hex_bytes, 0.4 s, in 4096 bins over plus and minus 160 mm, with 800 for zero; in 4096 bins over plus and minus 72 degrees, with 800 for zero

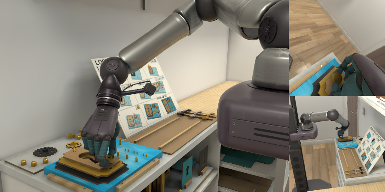R -87 302 609, 1 100 2, -21 2 -98, 10, tips 17 29 106, 18 63 107, 7 45 63, -10 43 57, -22 42 51. Base. Camera 346, 0 22 98, 100 0 0

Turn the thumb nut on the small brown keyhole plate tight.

7FF7F98047FD80ED0FFFF8008008008008008008008008007FA8067F4800800800800800800
